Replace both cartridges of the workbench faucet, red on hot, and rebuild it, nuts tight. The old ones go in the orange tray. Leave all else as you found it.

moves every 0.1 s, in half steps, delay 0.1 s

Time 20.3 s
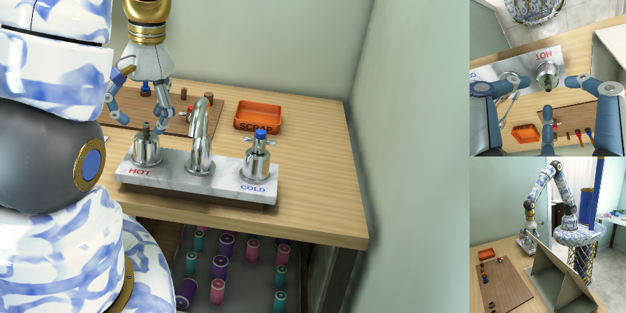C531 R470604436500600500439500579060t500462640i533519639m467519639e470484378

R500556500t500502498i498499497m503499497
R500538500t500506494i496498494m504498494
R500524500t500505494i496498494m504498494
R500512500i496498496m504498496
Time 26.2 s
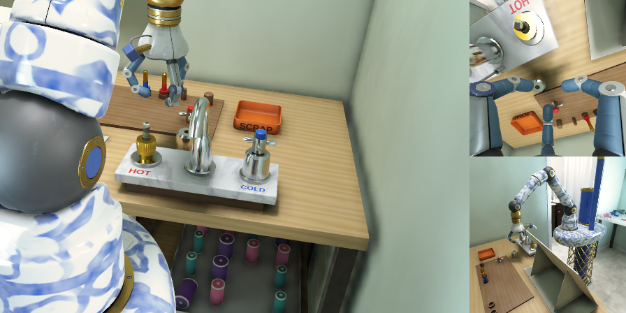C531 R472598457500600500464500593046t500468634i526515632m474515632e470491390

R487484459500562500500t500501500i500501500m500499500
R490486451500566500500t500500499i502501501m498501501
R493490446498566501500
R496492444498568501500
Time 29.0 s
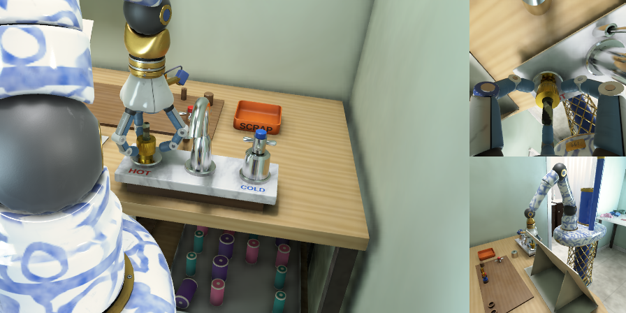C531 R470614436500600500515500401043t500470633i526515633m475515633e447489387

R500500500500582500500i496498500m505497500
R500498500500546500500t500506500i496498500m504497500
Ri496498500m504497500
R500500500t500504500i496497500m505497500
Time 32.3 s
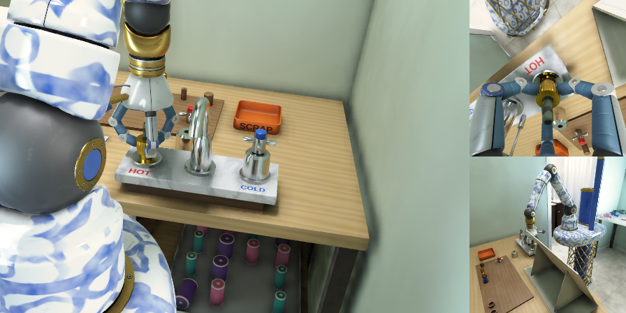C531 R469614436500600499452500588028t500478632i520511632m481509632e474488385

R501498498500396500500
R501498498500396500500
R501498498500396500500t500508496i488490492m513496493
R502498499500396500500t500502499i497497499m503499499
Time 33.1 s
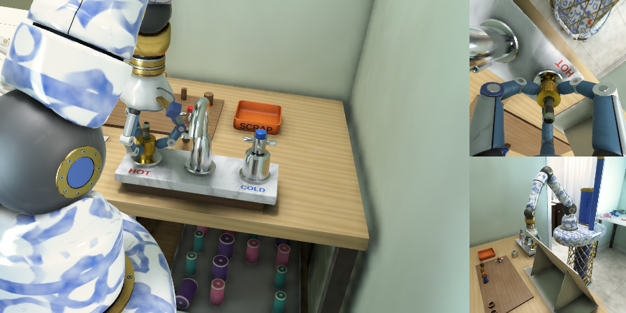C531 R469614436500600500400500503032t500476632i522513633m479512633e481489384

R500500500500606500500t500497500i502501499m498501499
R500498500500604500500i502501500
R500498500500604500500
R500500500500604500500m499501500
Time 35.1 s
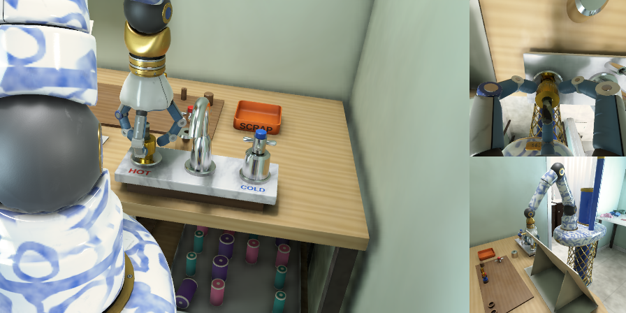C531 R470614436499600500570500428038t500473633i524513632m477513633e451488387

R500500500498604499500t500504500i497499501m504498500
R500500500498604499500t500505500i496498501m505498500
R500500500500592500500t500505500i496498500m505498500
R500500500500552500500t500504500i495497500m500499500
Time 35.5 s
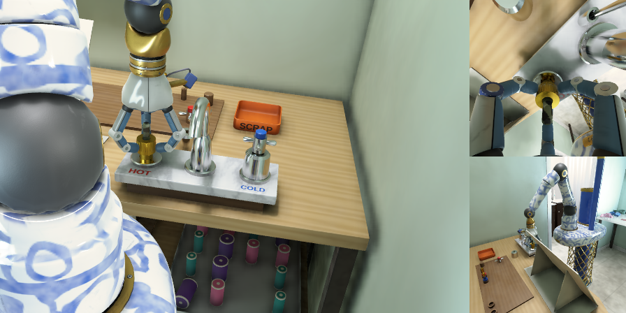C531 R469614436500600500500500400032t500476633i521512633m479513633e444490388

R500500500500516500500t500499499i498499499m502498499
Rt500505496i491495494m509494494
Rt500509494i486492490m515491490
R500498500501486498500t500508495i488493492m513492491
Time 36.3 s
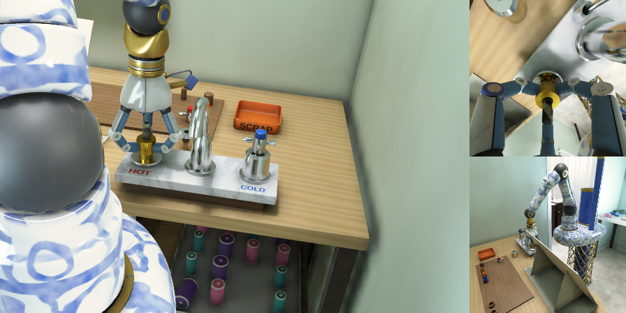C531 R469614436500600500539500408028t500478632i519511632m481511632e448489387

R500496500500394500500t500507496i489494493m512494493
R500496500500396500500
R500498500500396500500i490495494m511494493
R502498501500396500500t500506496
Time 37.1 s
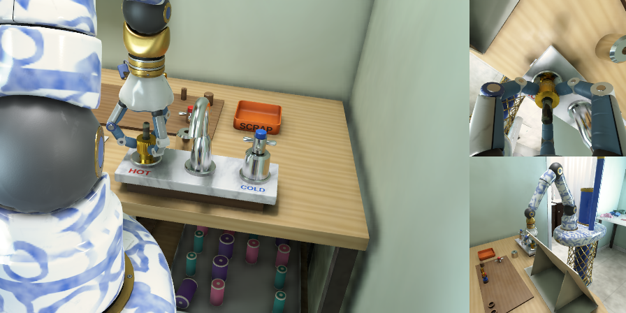C531 R469614436500600500592500539028t500477632i519510632m481511632e461487386

R501496498500396500500
R501496498500396500500m511495494
R502496499500396500500
R502496499500396500500
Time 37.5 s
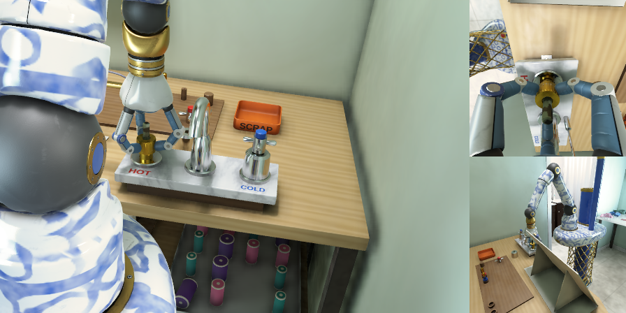C531 R469614436500600500547500588028t500477632i519510632m481511632e467487385

R502498499500396500500m510495494
R502498501500396500500i490495494
R502496499500396500500
R502496499500396500500
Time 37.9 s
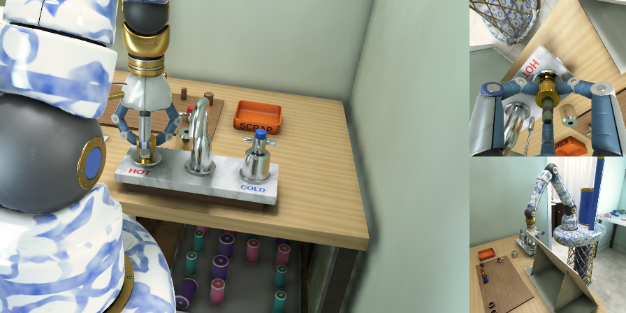C531 R469614436500600500462500593028t500477632i520510632m482511632e472488384

R502496499500396500500
R502496501500396500500
R502498501500394500500
R502496499500396500500t500504498i493496496m506496496
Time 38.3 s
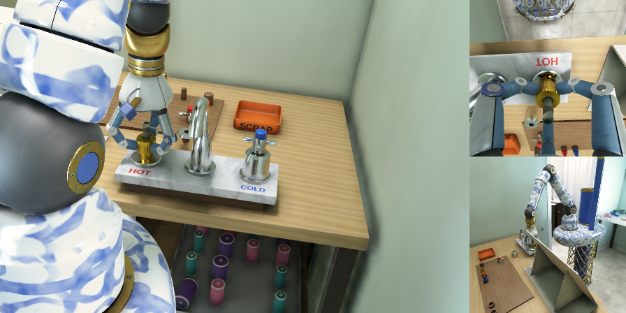C531 R469614436500600500412500548028t500478631i520510632m482511632e478489384

R502496499500396500500t500501499i498499499m502499499
R502498501500420500500t500499500i501500500m499500500
R502498501500500500500t500498500i501500500m499500500
R501498498500572500500t500497500i501500499m499501499
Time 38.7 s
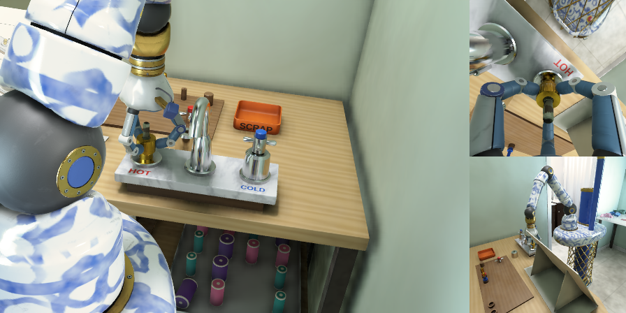C531 R469613436500600500401500488031t500477632i521512633m480512633e482489383

R501500498500602500500t500497500i502500499m498501499
R500500500499604502500t500497500i502501499m498501499
R500500500499604502500i502502500m498501500
R500500500498606499500m498501500
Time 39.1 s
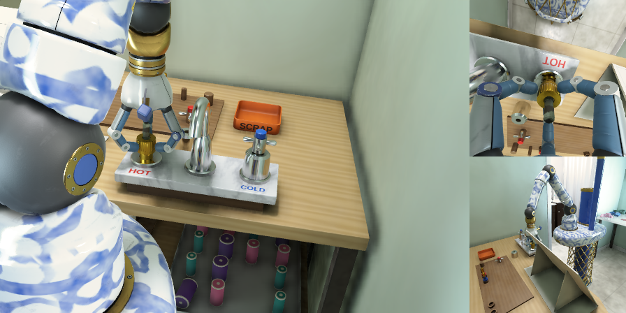C531 R470613436500600500418500557036t500474631i523512632m478514632e476488384

R498500499498606499500
R500498500500604500500t500500501m499500500
R500498500500604500500
R500500500500604500500
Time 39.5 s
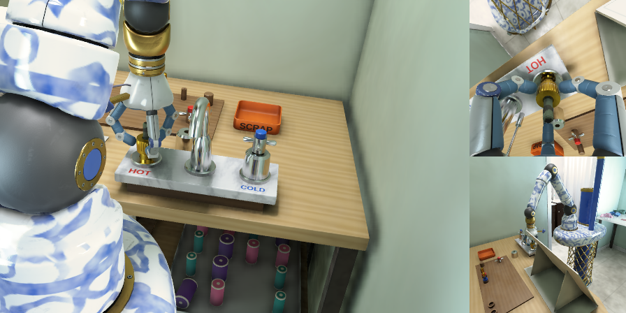C531 R470613436500600500483500599039t500473632i524513632m477514632e469487384

R500500500500604500500
R500500500500604500500
R500500500500604500500t500499500
R500500500500604500500
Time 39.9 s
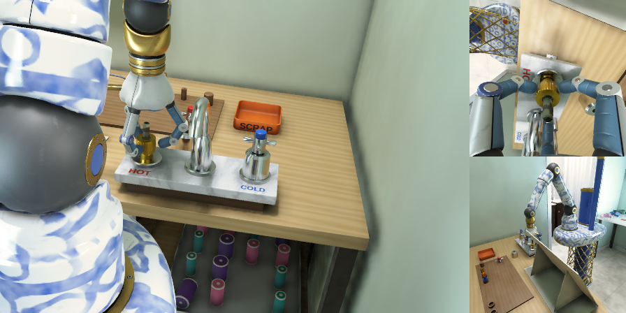C531 R469613436500600500558500582039t500473632i524513632m477514632e464487385

R500500500500604500500
R498500499500604500500e480500502
R500500500500604500500
R502500499500604500500
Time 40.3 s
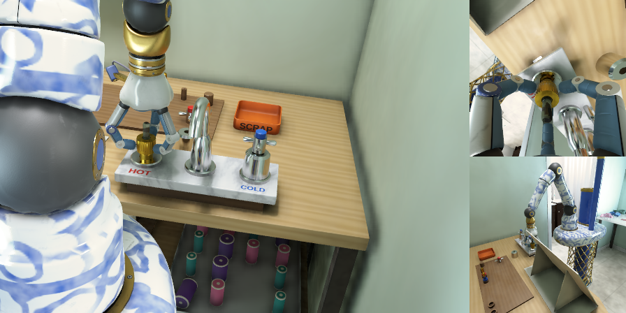C531 R469613436500600500600500508039t500472632i524513632m477514632e459487386

R500500500500604500500
R498500499500604500500
R500498500500604500500
R500498500500604500500
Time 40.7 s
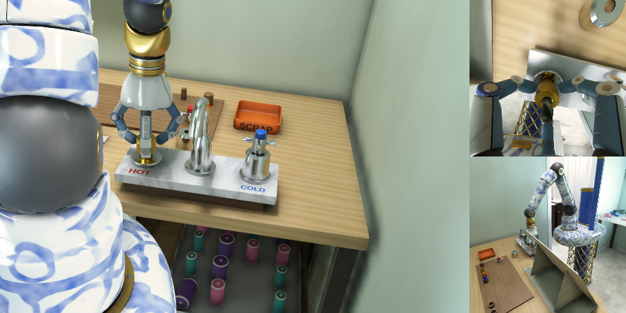C531 R469613436500600500582500443039t500472632i524513632m477514632e453488386

R500500500500604500500
R500500500498604499500t500504500i497499500m503498500
R500500500498604499500t500505500i496498500m504497500
R500500500500592500500t500505500i496498500
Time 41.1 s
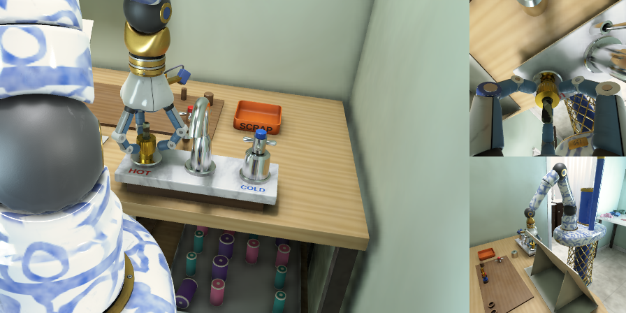C531 R470613436500600500518500402036t500474632i523513632m478513632e446489387

R500500500500554500500t500503500i496498500m501499500
R500500500t500498500i496498500m499500500
Rt500499499i499500499m501499499
Rt500502498i495498497m506496497
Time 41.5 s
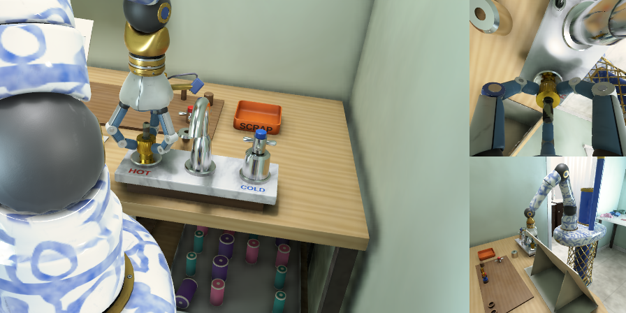C531 R469613436500600500485500401032t500476632i520511633m479512632e444490387

R500500500500486500500t500504498i495497497
R500500500500448500500t500503499
R500498500500412500500t500503499i494497497m506497497
R500498500502398501500t500504498i494496496m507497496
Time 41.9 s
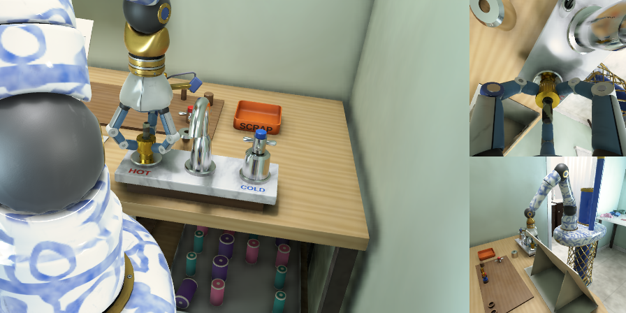C531 R469613436500600500520500402029t500477632i519511632m480511632e447489387

R500498500502396501500i493495496m509497496
R502498501500394500500t500505497i492495495m510496495
R500498500500394500500t500506497i491494494m511496494
R500498500500396500500
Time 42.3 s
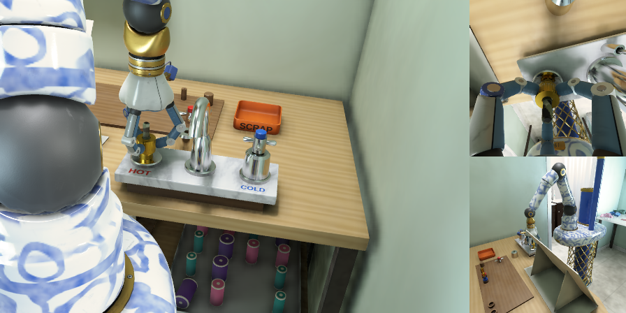C531 R469613436500600500584500445028t500478631i519511632m481510632e453488386

R500498500500396500500
R502498501500396500500
R502498501502396501500
R500498500502396501500
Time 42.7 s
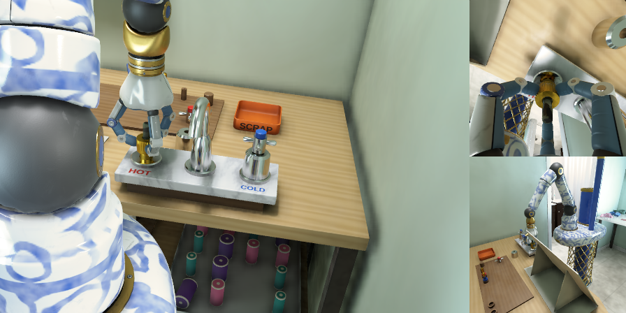C531 R469613436500600500599500510028t500478631i519511632m481511632e459487386

R500498500500396500500
R502498501500396500500
R502498501500394500500
R502498501500394500500
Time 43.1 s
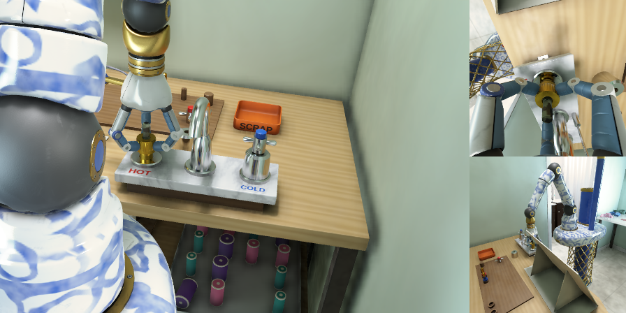C531 R469613436500600500555500583028t500477632i519510632m481510632e465487385

R500498500500396500500e535500496
R502498499500396500500
R502498499500396500500
R502498499500396500500
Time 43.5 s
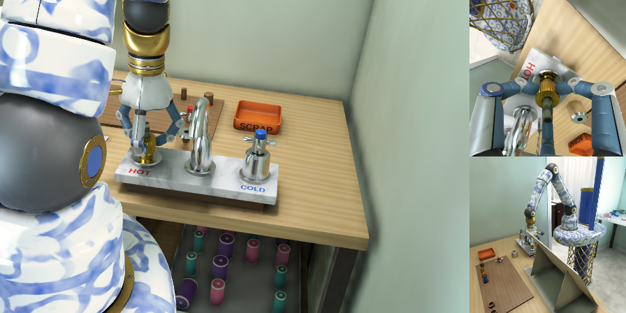C531 R469613436500600500481500598028t500477631i519510632m482511632e471487384

R502498499500396500500
R502498501500396500500
R502498501500396500500
R502498499500396500500
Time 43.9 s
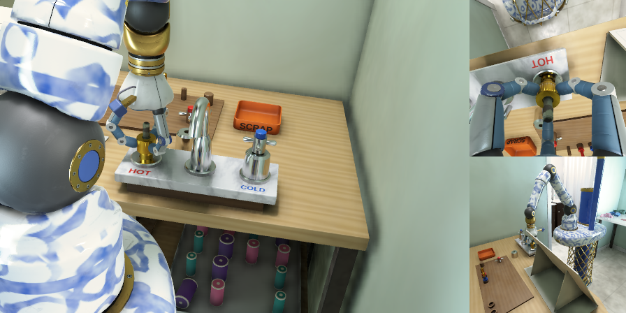C531 R469613436500600500417500556028t500478631i520511632m482511632e477488384

R502498499500396500500t500504498i493496496m506497497
R502498499500394500500t500501499i498499499m502499499
R502498501500420500500t500499500i501500500m499500500
R502498501500500500500t500498500i501500500
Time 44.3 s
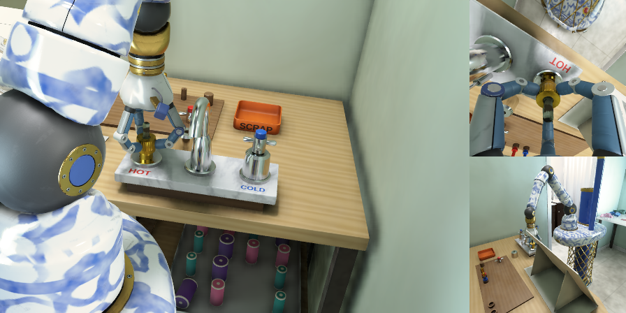C531 R469613436500600500400500493030t500478631i520512632m481512632e483489383

R501498498500572500500t500497500i502500499m499501499
R499500498499602502500t500497500i502500499m499501499
R500500500499606502500t500497500m498501499
R500500500500604500500
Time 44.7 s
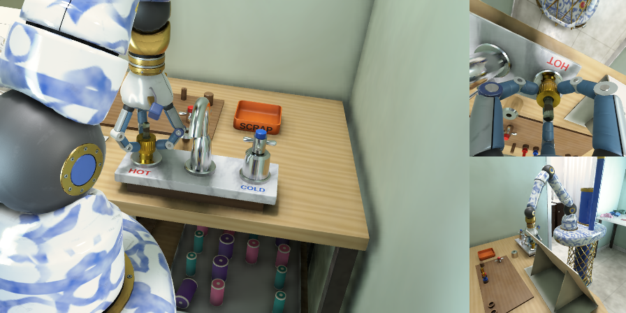C531 R470613436500600500413500550035t500474631i523512632m479513632e478488384

R500500500500604500500
R500500500500604500500i500501501m499500501
R500498500500604500500t500499501m499500501
R500498500500604500500
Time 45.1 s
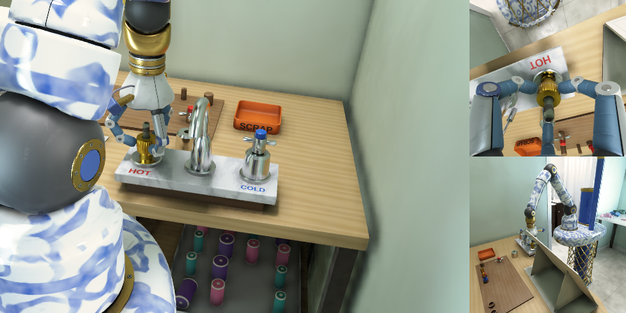C531 R470613436500600500464500593037t500473631i523513632m477513632e471487384

R500500500499604502500
R500500500499606502500
R500500500498604499500
R498500499498604499500
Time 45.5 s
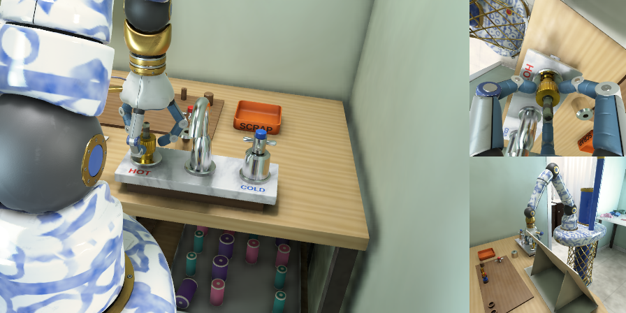C531 R470613436500600500549500587038t500472632i523513633m477513632e465487385

R500500500500604500500
R500500500500604500500
R500500500500604500500
R500500500500604500500
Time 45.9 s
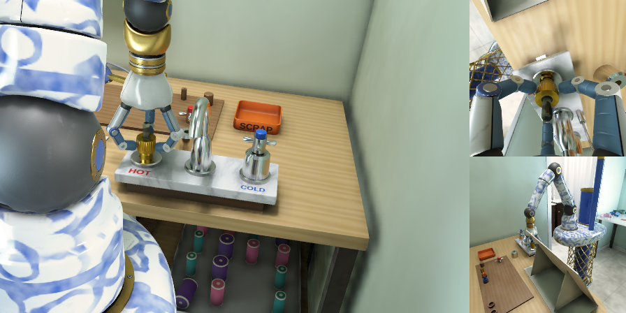C531 R469613436500600500593500537038t500472632i523513633m477513632e460487385

R501500498500604500500
R501500498500604500500
R500500500500604500500e479504502
R500500500498604499500
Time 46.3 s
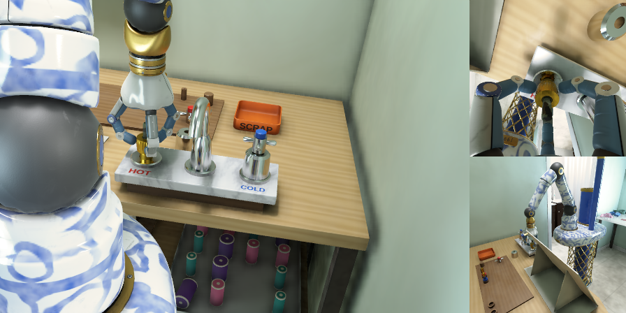C531 R469613436500600500587500452038t500472632i523513633m477513632e454487386

R500498500498604499500
R498500499500606500500
R500500500500604500500t500504500i497498500m503498500
R500500500500604500500t500506500i496498500m504498500
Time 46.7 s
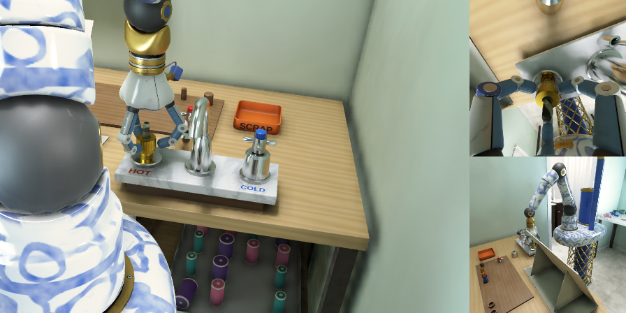C531 R469613436500600500528500404037t500473632i523513633m477513632e448489387

R500500500500592500500i496498500m504498500
R500500500498552499500t500503500i496498500m501499500
R502500501498516499500t500499499i499499499m501499499
Rt500502498i495497497m505496497
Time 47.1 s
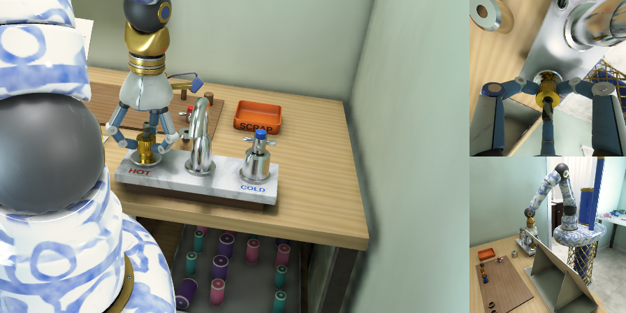C531 R469613436500600500485500401031t500477633i520512633m479512633e444490387

R500500500t500505497i491495494m510494494
R500500500500486500500t500507496i489494493m511493493
R500498500502448501500i490495494m510494494
R500498500502412501500t500506497
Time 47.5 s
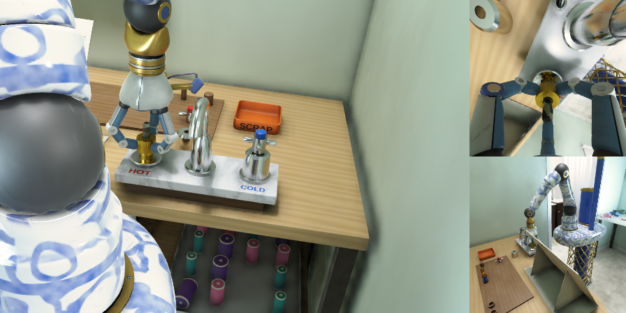C531 R469613436500600500502500400028t500478631i518511632m480511632e446489387

R500498500500398500500
R500498500500394500500
R500496500500394500500
R500496500502396501500
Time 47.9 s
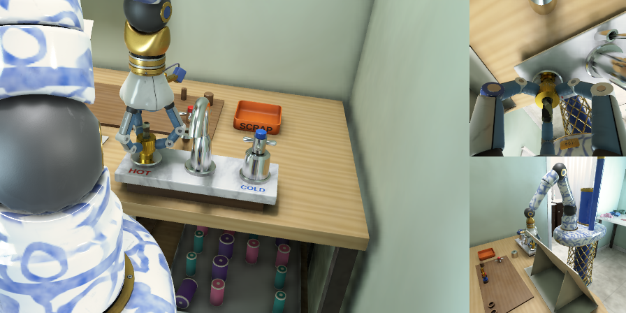C531 R469613436500600499571500430028t500478632i518511632m480511632e452488386

R500498500502396501500
R500496500500396500500
R500496500500396500500i492494495
R501496498502396501500
